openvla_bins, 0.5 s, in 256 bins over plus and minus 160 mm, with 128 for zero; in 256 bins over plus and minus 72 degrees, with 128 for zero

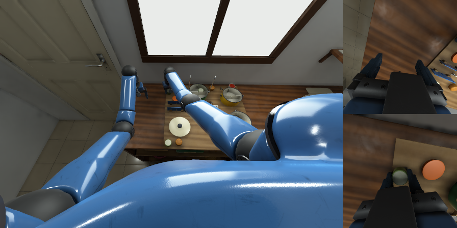R -21 -191 961, -4 37 93, 94 -29 16, 41. L -225 -115 809, 0 49 87, 97 -22 13, 94. Base. Camera 774, 0 -49 -87

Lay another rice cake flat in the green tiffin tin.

130 123 121 128 128 128 104 128 128 128 128 128 128 255 128 128 128
